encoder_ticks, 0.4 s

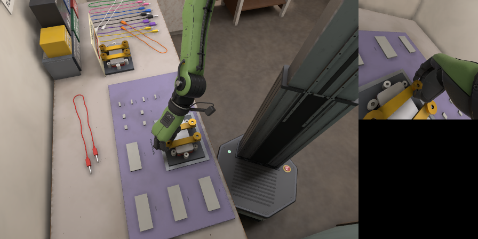R joints -44 54 102 -32 74, 268 -455 70, 0 0 -100, 89 -46 0, 17, tips 11 31 124, 24 62 124, 7 63 125, -10 42 58. Torso joints 921. Base. Camera 542 -332 728, -49 -15 -86, -31 95 1
1551,2657,3206,1682,2894,17,11,31,124,24,62,124,7,63,125,-10,42,58,921,0,0,2048

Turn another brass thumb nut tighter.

1658,2555,3248,1341,3080,2,22,72,102,21,43,117,5,43,114,-10,42,56,921,0,0,2048
